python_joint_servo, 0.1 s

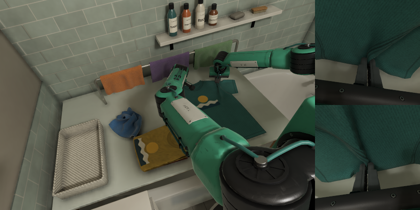R joints 67 5 -94 33 -113 60 -116, 798 -140 16, 24 -13 -96, 46 89 -1, 4. L joints 67 6 -91 33 66 -61 62, 798 148 16, 23 12 -97, -45 89 0, 4. Torso joints 796. Base. Camera 32 381 820, 66 -10 -74, -28 -95 -13
right.servo_j([1.177, 0.094, -1.644, 0.579, -1.974, 1.052, -2.022])
right.gripper.move(0.004)
left.servo_j([1.166, 0.106, -1.596, 0.574, 1.153, -1.062, 1.080])
left.gripper.move(0.004)
torso.move(0.796)
base.move(0.000, 0.000, 0.000)

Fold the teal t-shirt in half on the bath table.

right.servo_j([1.191, 0.130, -1.660, 0.660, -1.995, 1.053, -1.994])
right.gripper.move(0.002)
left.servo_j([1.177, 0.143, -1.603, 0.655, 1.131, -1.068, 1.113])
